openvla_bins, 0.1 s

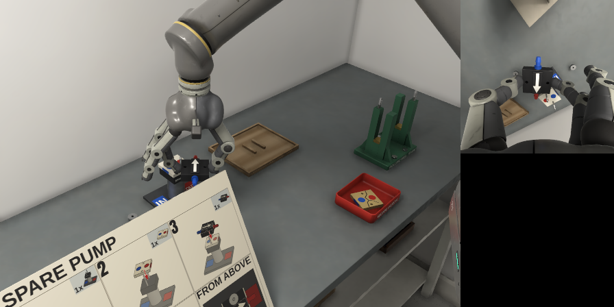R -74 23 1059, -4 82 57, -100 -1 -5, 53, tips 0 -40 176, 30 97 175, 0 37 178, -30 102 173. Base. Camera 803, 3 -82 -57

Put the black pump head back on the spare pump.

120 116 139 127 154 148 64 128 128 128 128 128 128 128 128 128 128 128 128 128 128 128
